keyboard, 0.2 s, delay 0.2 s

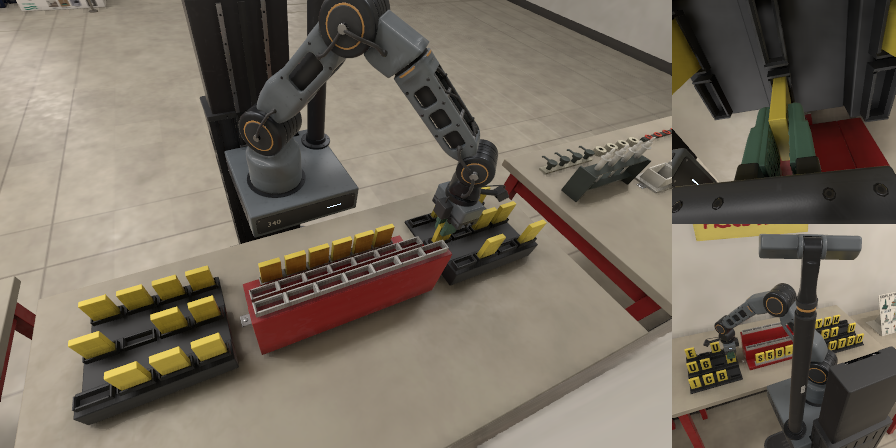R 297 570 497, 0 100 0, 39 0 -92, 12. Base. Camera 658, 5 76 65, 100 -6 0

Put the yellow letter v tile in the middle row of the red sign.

> r5 x12
